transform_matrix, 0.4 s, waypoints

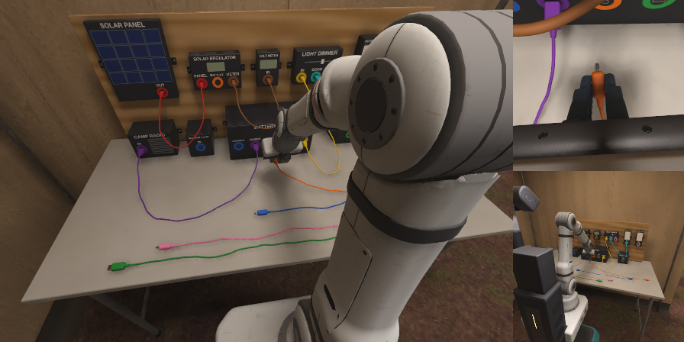R 540 0 77, 49 4 -87, 8 -100 0, 13. Base. Head -8 44. Camera 5 138 550, 71 -10 -70, -14 -99 0
matrix: 0.868 0.079 0.491 0.540 0.070 -0.997 0.037 0.000 0.492 0.002 -0.871 0.077; gripper: 0.013
base: 0.000 0.000 0.000
head: -0.141 0.769

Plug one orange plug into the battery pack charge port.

matrix: 0.871 0.005 0.492 0.558 0.005 -1.000 0.002 -0.002 0.492 0.001 -0.871 0.075; gripper: 0.000
